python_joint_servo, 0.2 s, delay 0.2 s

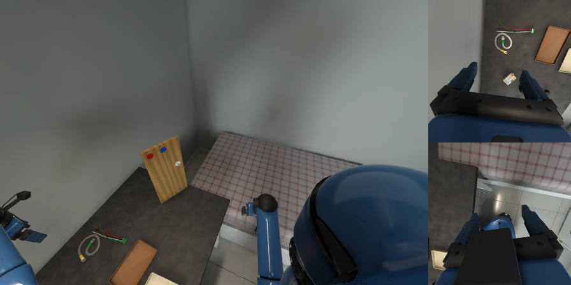R joints 35 -16 120 2 -86 -5, 352 -393 982, 28 -14 -95, -50 -87 -2, 94. L joints 23 40 73 5 -104 106, 642 432 1123, 17 -2 -99, -78 -61 -12, 94. Torso joints 845. Camera 105 -41 1778, 66 -36 -66, -48 -88 0
right.servo_j([0.608, -0.275, 2.102, 0.042, -1.506, -0.080])
right.gripper.move(0.094)
left.servo_j([0.401, 0.699, 1.267, 0.091, -1.818, 1.851])
left.gripper.move(0.094)
torso.move(0.845)

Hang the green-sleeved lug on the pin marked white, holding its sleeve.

right.servo_j([0.601, -0.279, 2.108, 0.038, -1.506, -0.074])
left.servo_j([0.406, 0.700, 1.264, 0.094, -1.815, 1.848])
